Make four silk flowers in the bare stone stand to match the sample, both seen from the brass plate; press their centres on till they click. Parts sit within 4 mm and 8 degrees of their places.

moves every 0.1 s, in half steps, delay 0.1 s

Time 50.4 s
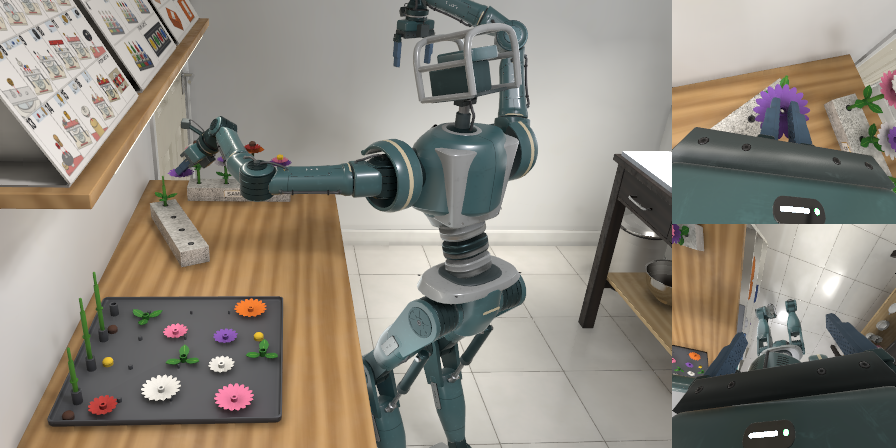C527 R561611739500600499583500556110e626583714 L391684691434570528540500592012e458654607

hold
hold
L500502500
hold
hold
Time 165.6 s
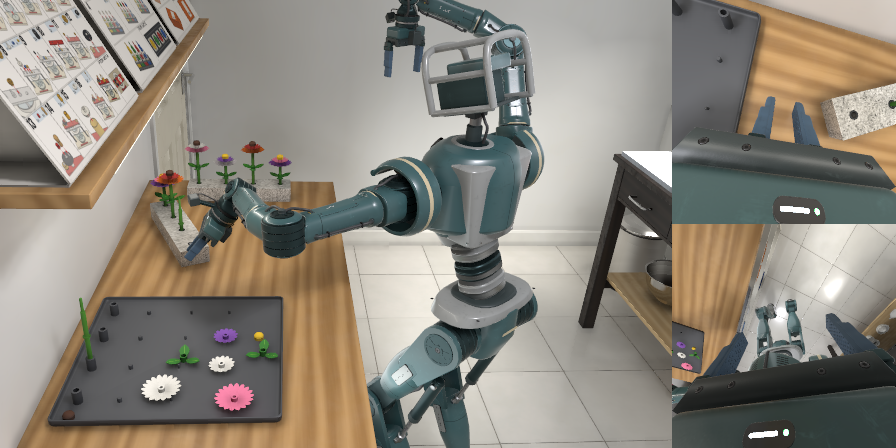C527 R551611708500600499575500566110e619582692 L415706600440580495492500600025e480653535

Re497502499 L525510394501468491500e545506453
L525508394502468490500
L525510394502468490500
L523510395503468492500
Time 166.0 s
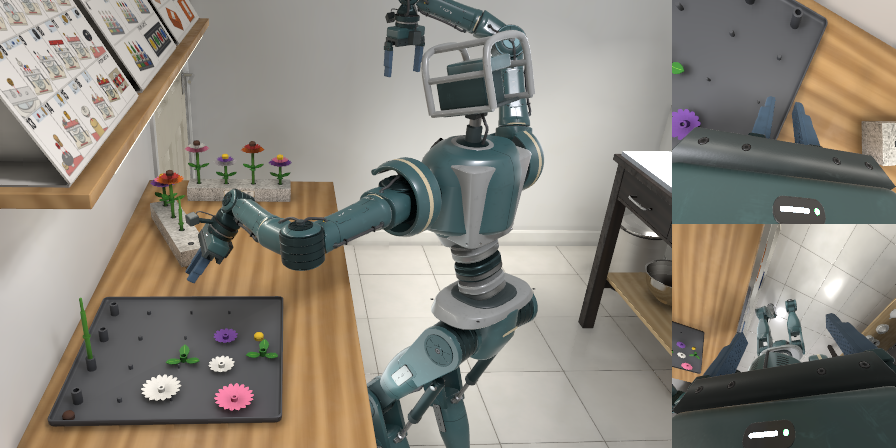C527 R551610708500600499575500566110e619583692 L420708578448583483468500595025e490653524

L523508395503468492500
L525508394503468492500e554504469
L525510394503468492500e551506472
L524510397503468492500e546506476
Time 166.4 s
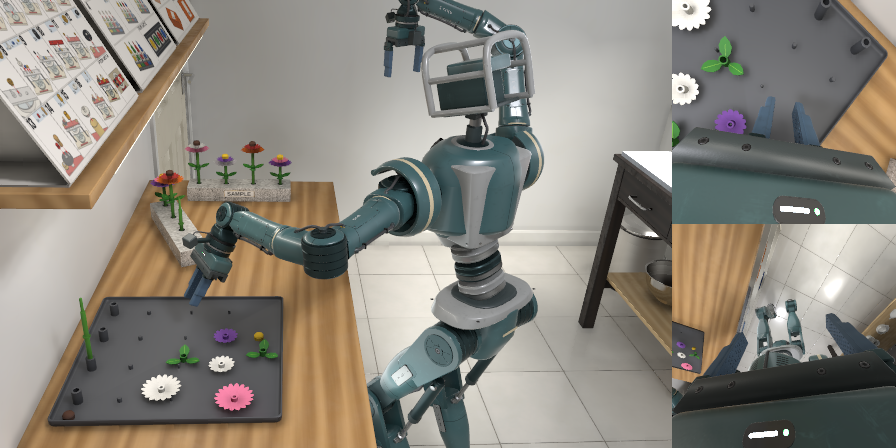C527 R551611708500600499575500566110e619583692 L425710555458587474447500585025e501653516

L522508404504470494500
L519508422505476496500
L513504444503484497500
L505502472501492497500
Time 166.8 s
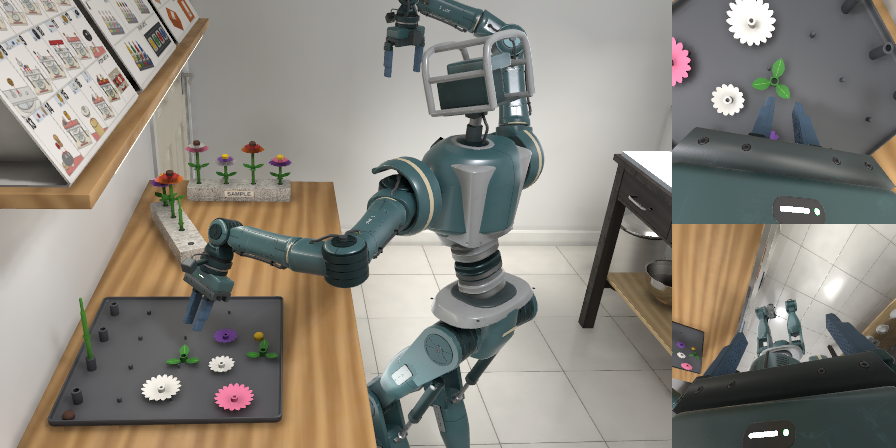C527 R551611708500600499575500566110e619582692 L429712535468590469430500571025e510654512

hold
hold
hold
L492512490
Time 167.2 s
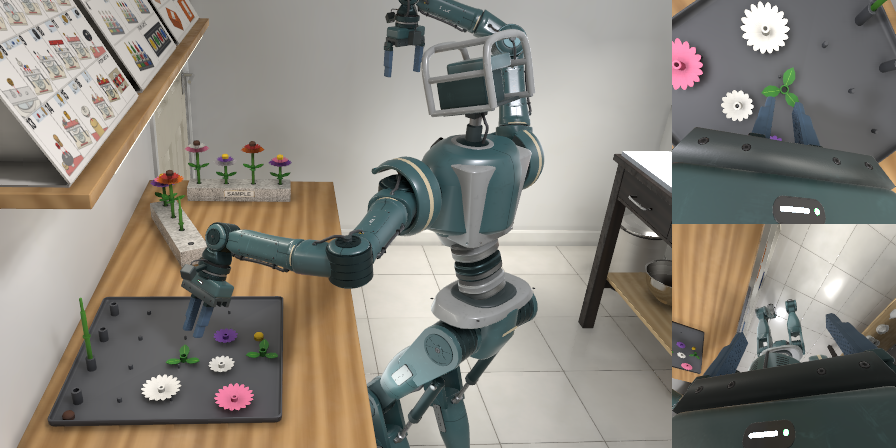C527 R551611708500600499575500566110e619582692 L430712531471590468427500569025e512653511

L483526481
L477538475
L477542475
L484538483e489506505
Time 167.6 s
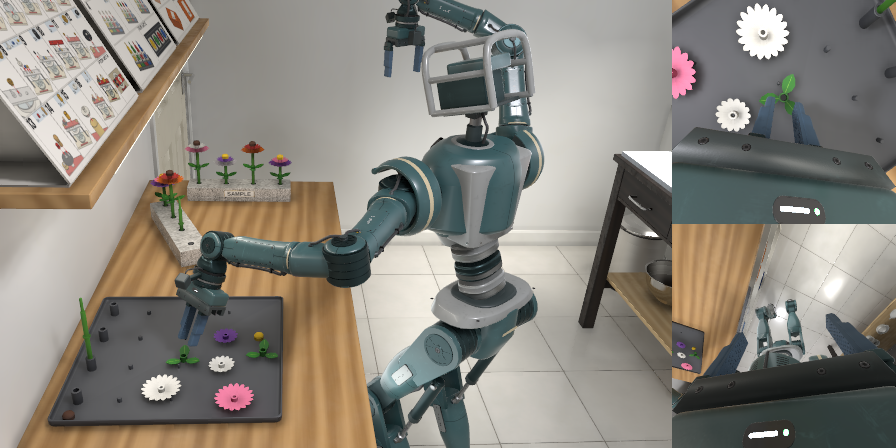C527 R551611708500600499575500566110e619582692 L427717528471590468428501569025e510654512

L494528492e494508502
L499514498
L498504501
hold
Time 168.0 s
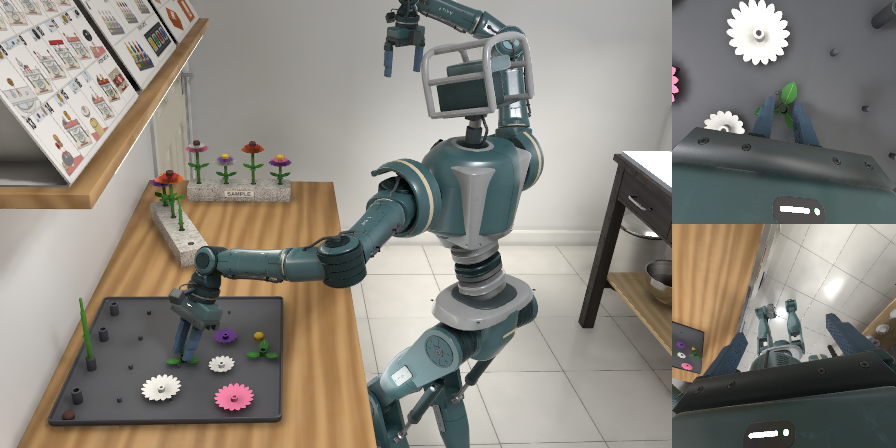C527 R551611708500600499575500566110e619583692 L425723525471590468428501569025e508655513

L500500500
L500500500500500500474
hold
hold
hold
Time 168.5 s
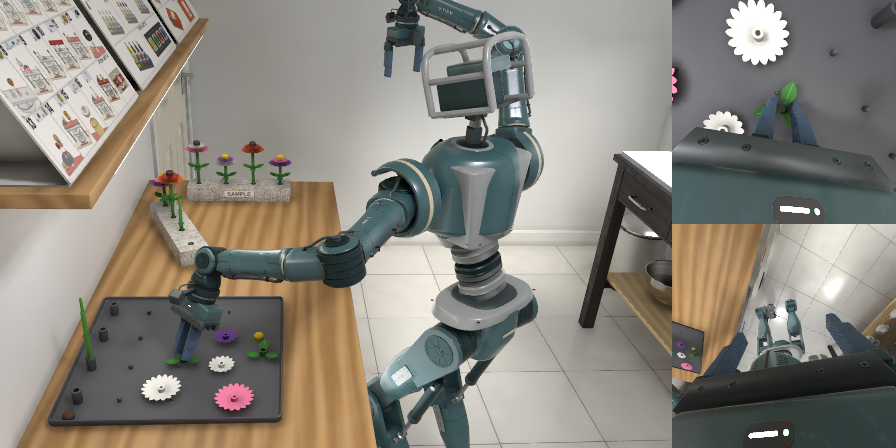C527 R551611708500600499575500566110e618583692 L425723525470590468428500569017e508655513

L500496500
L500482500
L501466502
L499460518501504502500
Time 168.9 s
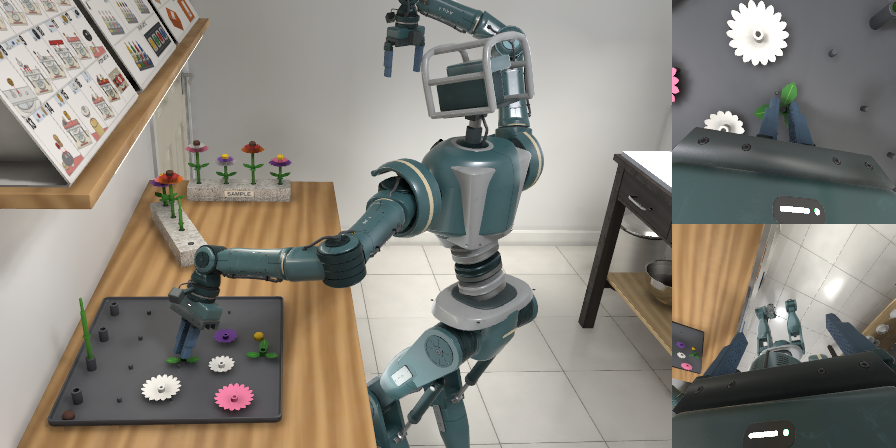C527 R551611708500600499575500566110e618583692 L425722525471590468428501569014e508654513

L496464536500510500500
L490466565500518500500
Re500498500 L486466591500524500500e471504514
L487468603500526500500
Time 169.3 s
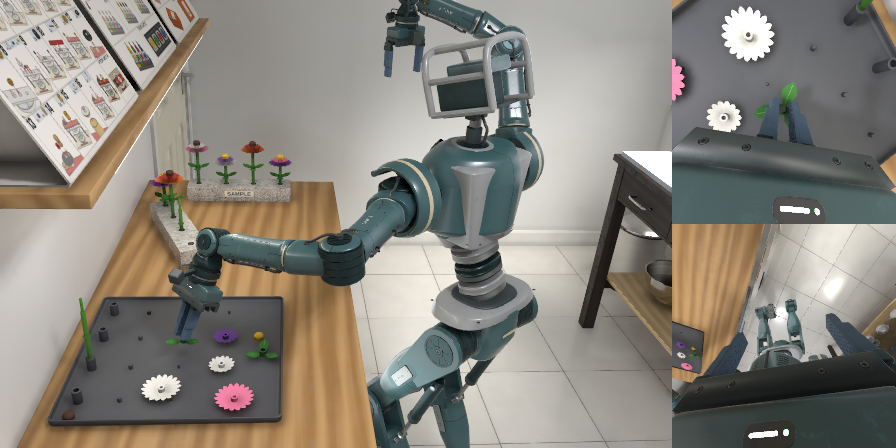C527 R551611708500600499575500566110e618583692 L424714533468590471433500574014e507653513

L486470606500526500500
L487472603500526500500
L485470604500528500500
L485472604500528500500
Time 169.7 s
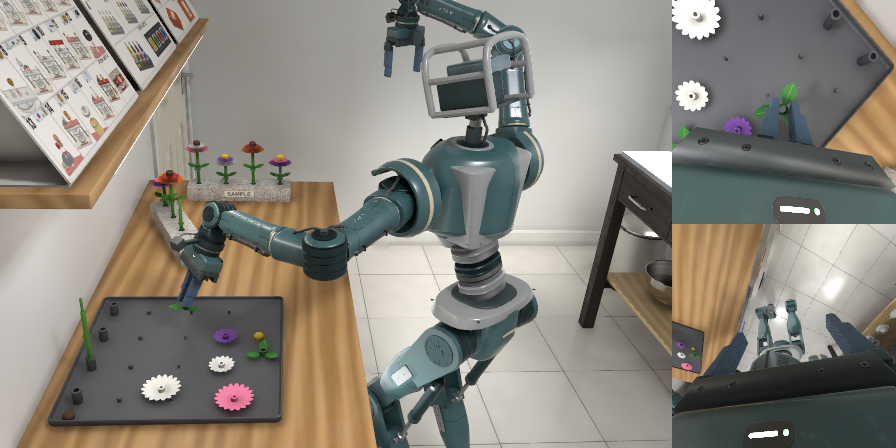C527 R551611708500600499575500566110e619583692 L421707555463590477448500586014e499653518

L486472606500528500500
L487472603500526500500
L486470606500526500500
L487472603500526500500
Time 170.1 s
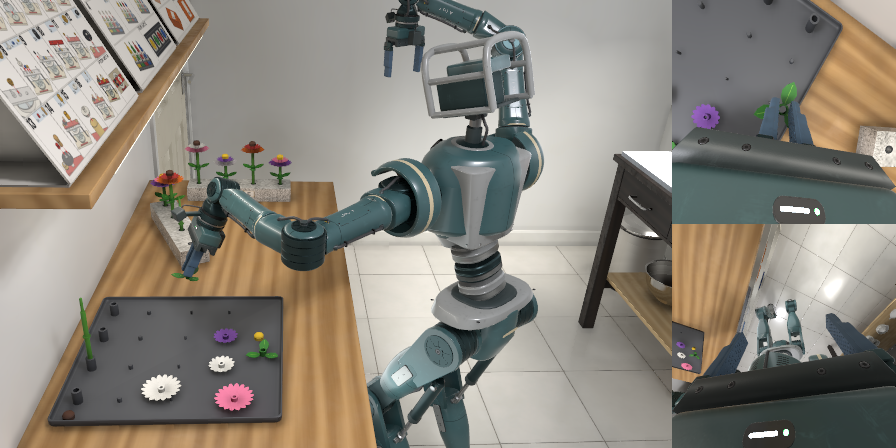C527 R551611708500600499575500566110e619583692 L418701578459590485467500594014e488653526

L487472603502526499500
L485470604502528499500e455492558
L486470606501528502500e457488564
Re503496501 L486472606501528502500e459486567
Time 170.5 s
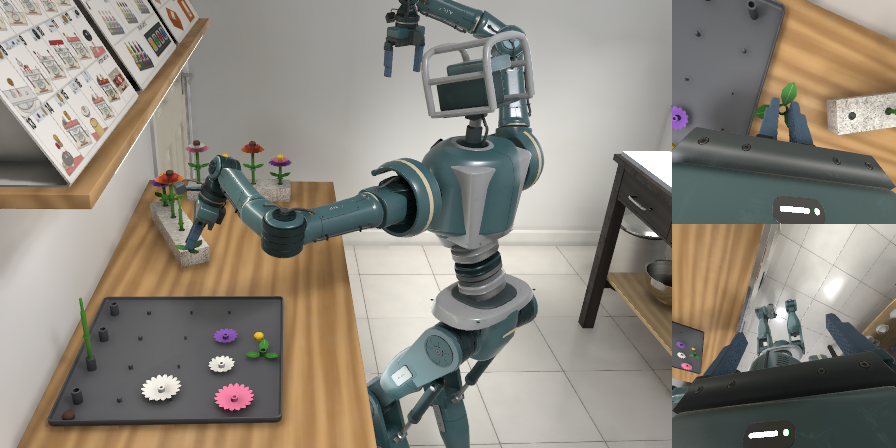C527 R551611708500600499575500566110e619583692 L416694600457590494487500599014e477652538

L488474605500528500500e462488570
L488474605500526500500e466490573
L488476605501526502500e471484575
L486476606501528502500e475484575
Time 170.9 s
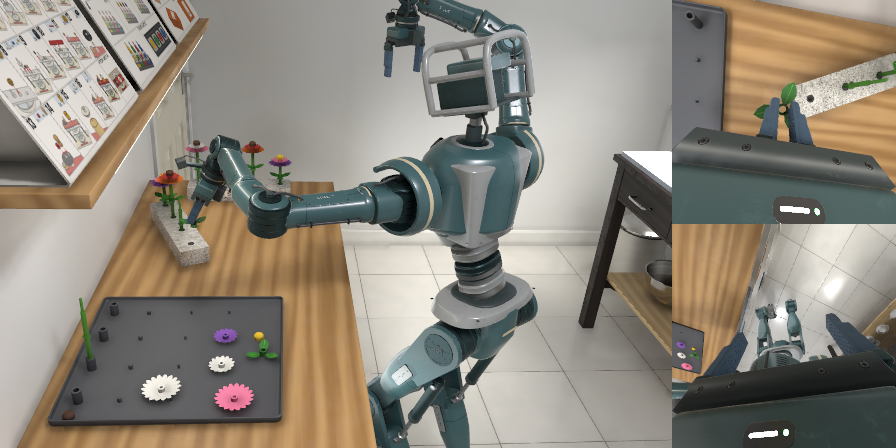C527 R551611708500600499575500566110e619582692 L413688623457590502507501600014e469650554

L486476606500528500500
L488484605502528499500
L487490599501528502500
L490498580501522502500
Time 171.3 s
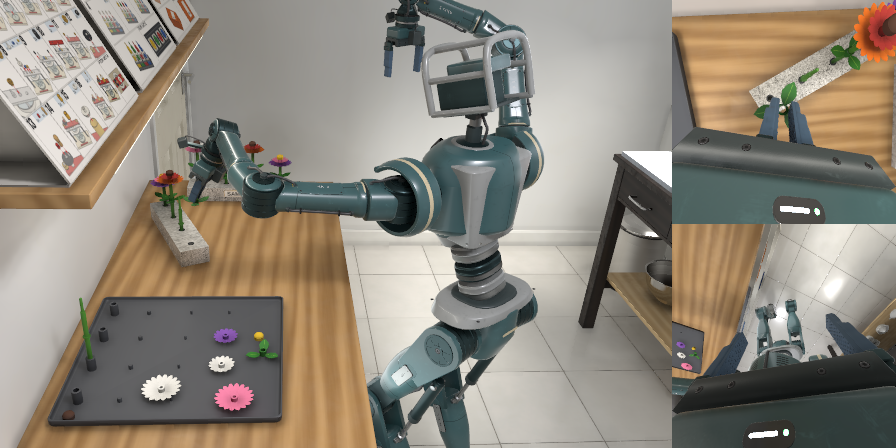C527 R551611708500600499575500566110e619583692 L410684646458590512527500596014e464647571

L494504557500516500500
L496506528
hold
hold
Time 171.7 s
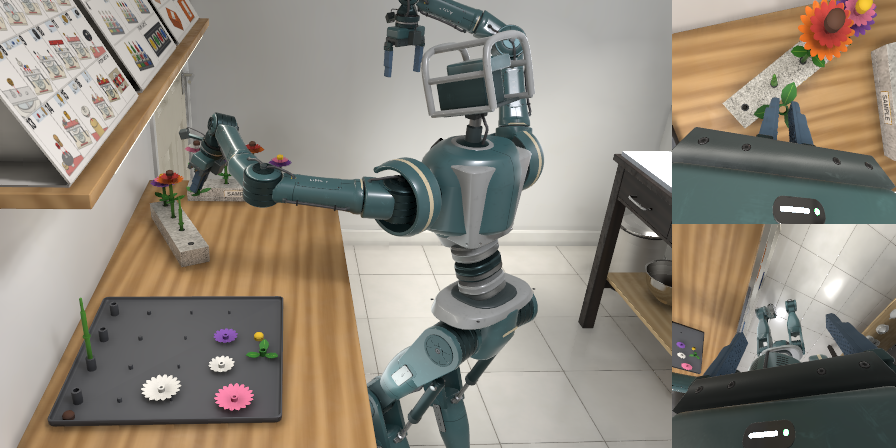C527 R551611708500600499575500566110e619583692 L409684659460590516539500592014e463646582

hold
L485500500
L469500498
L455500497
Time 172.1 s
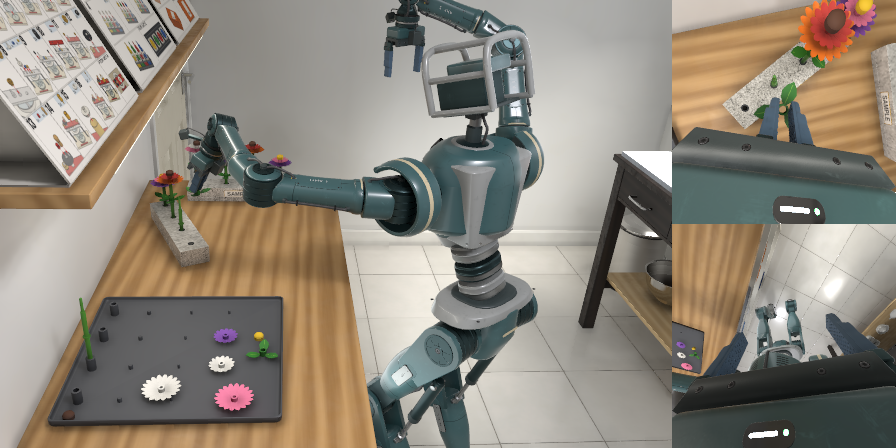C527 R551611708500600499575500566110e619583692 L408684659460590517539500592014e463646582

L452500499
L458504498
L469508498
L482510499
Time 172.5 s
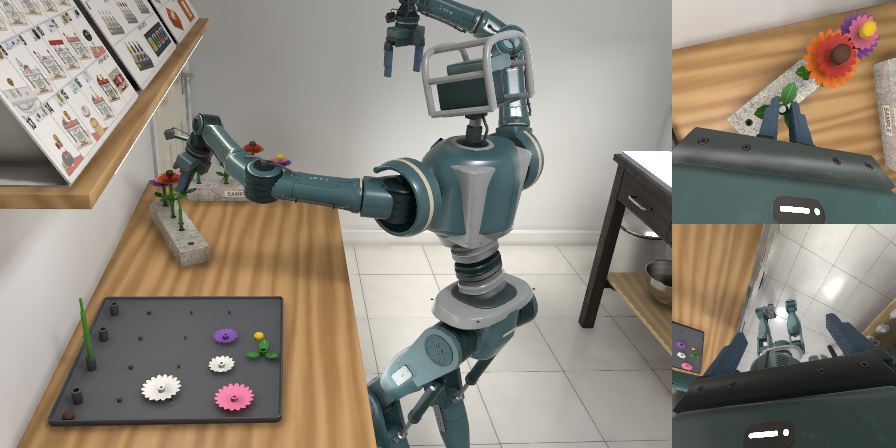C527 R551611708500600499575500566110e619583692 L399685658460590517539500592014e463646588

L494514500
L500518500
L500520500
L500526500
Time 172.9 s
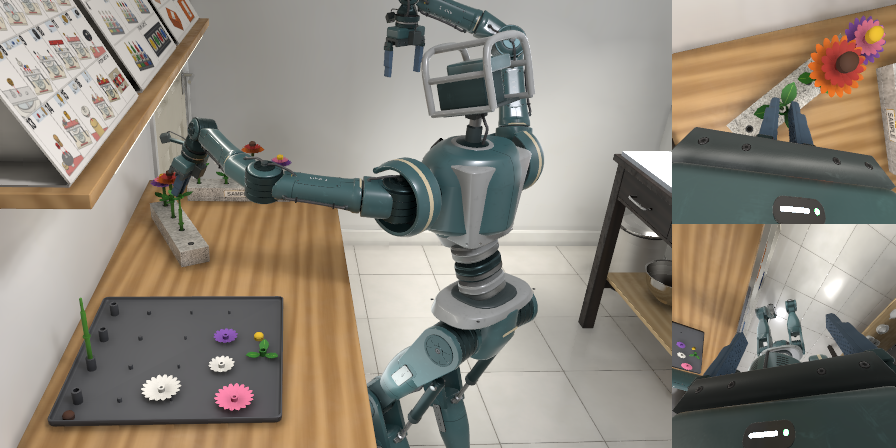C527 R551611708500600499575500566110e619583692 L396688658460590517539500592014e463648589

L500534500
L500536500
L500530500
L502518499
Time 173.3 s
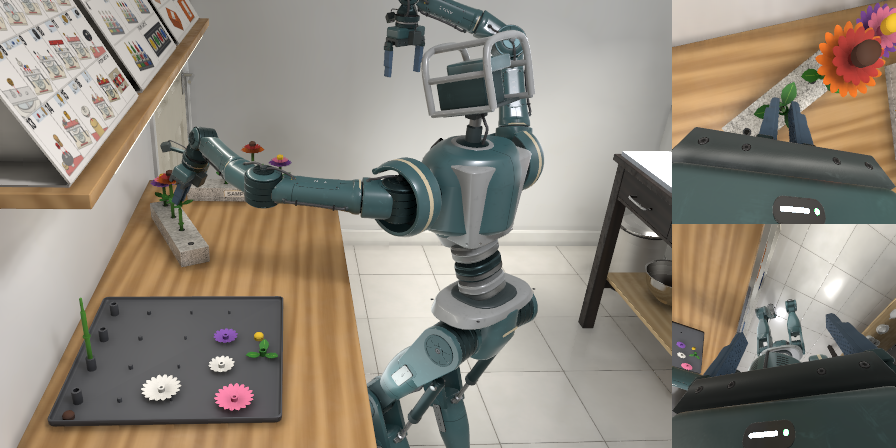C527 R551611708500600499575500566110e619583692 L396694658460590517539500592014e463650588

hold
L500500500
hold
L500502500
L500512500
